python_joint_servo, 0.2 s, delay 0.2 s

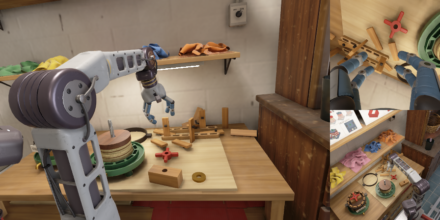R joints 12 -8 98 -4 71 -126, 703 -108 190, 30 -12 -95, -38 89 -24, 64, tips 19 -45 147, 18 35 146, -18 33 147, -18 -35 147. Torso joints 14. Base. Camera -54 -240 458, 94 14 -31, 11 -99 -11
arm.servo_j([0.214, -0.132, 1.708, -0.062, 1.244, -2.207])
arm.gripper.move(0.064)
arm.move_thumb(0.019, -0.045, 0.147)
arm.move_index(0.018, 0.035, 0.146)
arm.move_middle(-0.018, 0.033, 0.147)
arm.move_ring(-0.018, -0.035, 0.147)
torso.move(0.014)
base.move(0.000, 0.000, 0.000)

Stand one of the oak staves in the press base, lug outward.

arm.servo_j([0.306, -0.097, 1.721, -0.045, 1.074, -1.955])
arm.gripper.move(0.038)
arm.move_thumb(0.019, -0.028, 0.147)
arm.move_index(0.018, 0.023, 0.146)
arm.move_middle(-0.018, 0.022, 0.147)
arm.move_ring(-0.018, -0.023, 0.147)
